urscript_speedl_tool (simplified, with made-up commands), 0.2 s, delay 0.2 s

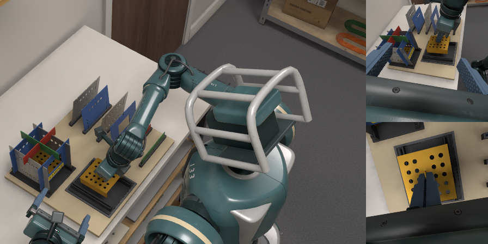R -67 1310 843, -32 93 20, 51 0 86, 1. L -139 1145 630, 15 38 91, 86 41 -31, 110. Base. Camera 1416, 10 78 62, 99 -13 0

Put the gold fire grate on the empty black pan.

right: speedl(in_tool([-0.009, 0.001, 0.042, -0.01, 0.00, 0.02]), a=5)
right: rq_move(255)
left: speedl(in_tool([0.000, 0.000, 0.000, 0.00, 0.00, 0.00]), a=5)
left: rq_move(0)
set_base([0.000, 0.000, 0.00])
